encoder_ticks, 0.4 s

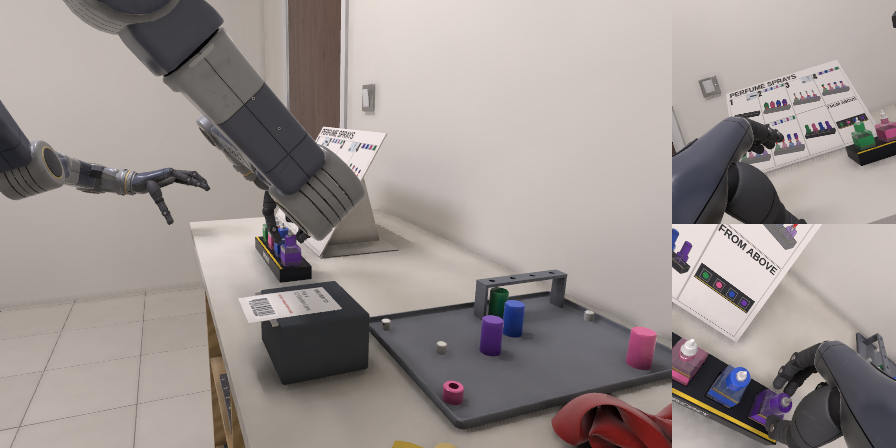R joints 33 43 -82 99 5 -108 95, 476 -160 920, 0 0 -100, 66 -75 0, 28, tips 15 25 124, 24 68 125, 6 68 126, -10 41 62, -22 39 57. L joints 16 43 25 35 65 -91 -84, 605 199 929, 16 -73 -66, -57 48 -66, 96, tips 15 12 123, 21 -106 124, 4 -106 125, -13 -107 122, -28 -104 102. Torso joints 655. Base. Camera -263 -584 1149, 89 39 -24, 41 -91 1
2427,2533,1115,3170,2109,817,3131,28,15,25,124,24,68,125,6,68,126,-10,41,62,-22,39,57,2233,2536,2335,2445,2785,1017,1087,96,15,12,123,21,-106,124,4,-106,125,-13,-107,122,-28,-104,102,655,0,0,2048

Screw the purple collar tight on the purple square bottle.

2669,2599,943,3284,2219,1132,2792,28,15,25,124,24,68,125,7,68,126,-10,41,65,-22,39,59,2233,2536,2335,2446,2785,1017,1089,96,15,12,123,21,-106,124,4,-106,125,-13,-107,122,-28,-104,102,655,0,0,2048
